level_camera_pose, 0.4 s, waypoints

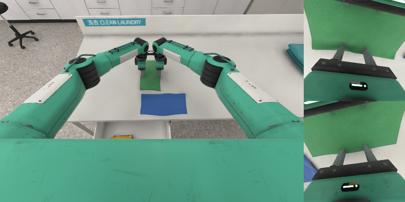R 50 675 623, 1 100 0, -2 0 100, 60. L -64 675 622, 0 100 0, 1 0 -100, 59. Base. Head 0 60. Camera 1492, 0 87 49, 100 0 0
R512669406501600500498500600060 L484669406500600500501500400059 B500500500 E500500

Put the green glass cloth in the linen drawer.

R512670406 L484670405 E500499
